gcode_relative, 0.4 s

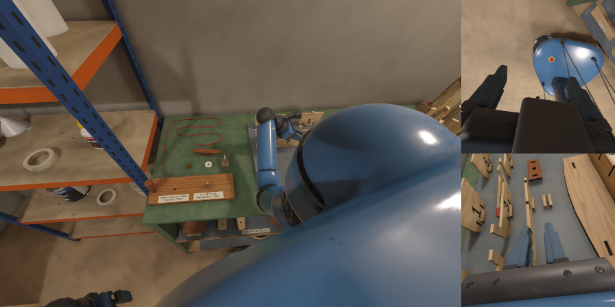R 329 -640 999, -45 -68 -58, -84 55 1, 22. L 271 280 874, 0 0 -100, 0 -100 0, 94. Base. Head -38 53. Camera 89 -46 1602, 47 -37 -80, -62 -79 0

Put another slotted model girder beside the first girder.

T1 G91 G1 X28.4 Y11.2 Z5.3 A-0.3 B0.0 C0.0 S22.5
